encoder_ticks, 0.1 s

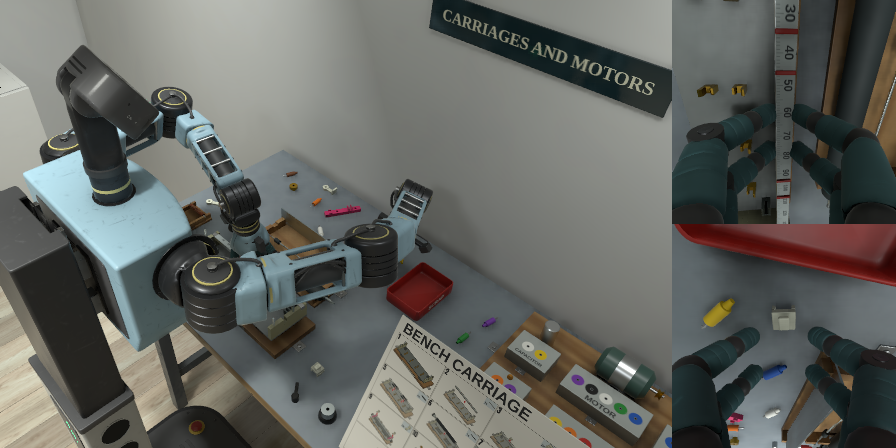R joints 87 26 -108 55 -66 69 12, 589 -165 48, -5 25 -97, -98 -20 0, 38, tips 19 -27 131, 19 27 131, -19 27 131, -19 -27 131. L joints 87 19 -102 121 -105 81 104, 323 2 76, 10 0 -100, 100 0 10, 8, tips 19 12 130, 19 -12 130, -19 -12 130, -19 12 130. Torso joints 704. Base. Camera -223 -769 1039, 54 52 -66, 70 -71 3
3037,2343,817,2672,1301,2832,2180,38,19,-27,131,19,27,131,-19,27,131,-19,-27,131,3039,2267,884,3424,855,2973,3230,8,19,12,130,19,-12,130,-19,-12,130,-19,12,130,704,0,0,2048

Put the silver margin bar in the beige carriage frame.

3008,2325,817,2642,1299,2817,2160,28,19,-22,131,19,22,131,-19,22,131,-19,-22,131,3039,2268,885,3425,855,2972,3229,0,19,9,128,19,-6,127,-19,-6,127,-19,7,127,704,0,0,2048
